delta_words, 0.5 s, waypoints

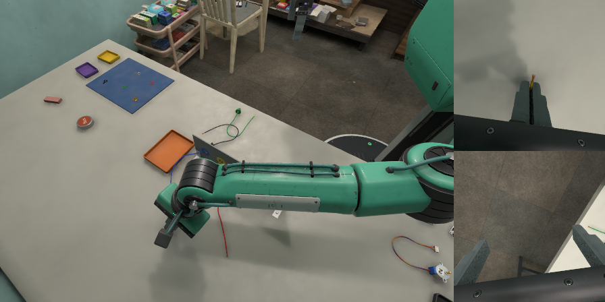R 201 364 716, 0 100 0, -3 0 -100, 110. L -144 561 164, -43 89 -10, -75 -30 59, 2. Camera 589, -1 82 57, 100 1 0

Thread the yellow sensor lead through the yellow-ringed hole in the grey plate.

R right 0 tipaway 0 L left 2 near 3 tipaway 0 close 2
